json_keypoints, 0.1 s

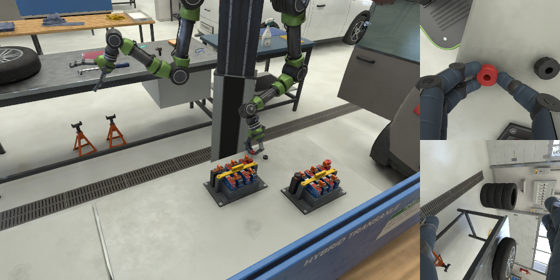R 337 -672 389, 44 -76 -47, 24 -41 88, 126, tips 0 -75 146, 12 74 147, -12 74 147. L 246 163 22, 0 0 -100, 53 85 0, 17, tips 0 16 145, 12 -19 146, -12 -18 146. Base. Camera 1377 127 911, -79 -14 -60, -20 98 3
{"right": {"points": [284.2, -580.6, 445.5, 319.5, -642.5, 324.4, 354.5, -702.0, 453.2], "thumb": [0.0, -74.9, 145.6], "index": [11.5, 73.7, 146.7], "middle": [-11.5, 73.7, 146.7]}, "left": {"points": [245.2, 163.0, 142.0, 255.5, 179.2, 22.1, 235.6, 147.5, 22.0], "thumb": [0.0, 16.2, 144.9], "index": [11.5, -19.0, 146.5], "middle": [-11.5, -17.7, 146.4]}, "base": [0.0, 0.0, 0.000]}

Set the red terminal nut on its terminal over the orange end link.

{"right": {"points": [284.2, -580.6, 445.4, 319.5, -642.6, 324.4, 354.5, -702.0, 453.2], "index": [11.5, 73.6, 146.8], "middle": [-11.5, 73.6, 146.8]}, "left": {"points": [245.2, 163.0, 142.1, 251.6, 172.8, 22.1, 239.6, 153.8, 22.0], "thumb": [0.0, 9.3, 142.5], "index": [11.5, -11.9, 144.4], "middle": [-11.5, -10.8, 144.4]}, "base": [0.1, 0.0, 0.000]}
